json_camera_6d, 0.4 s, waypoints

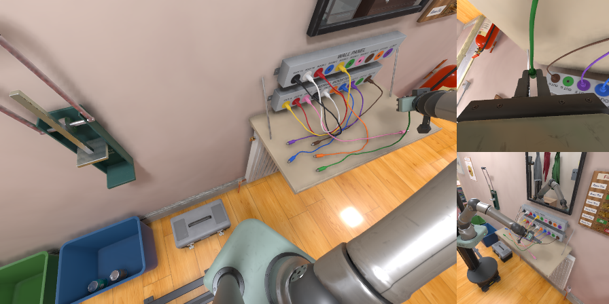R 704 -203 677, 41 -31 86, -89 9 46, 12. Camera 1475, 0 -52 -85
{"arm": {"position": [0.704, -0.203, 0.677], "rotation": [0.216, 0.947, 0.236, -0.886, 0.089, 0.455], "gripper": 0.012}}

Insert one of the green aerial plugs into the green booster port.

{"arm": {"position": [0.662, -0.260, 0.748], "rotation": [0.631, 0.744, 0.219, -0.742, 0.496, 0.452], "gripper": 0.000}}
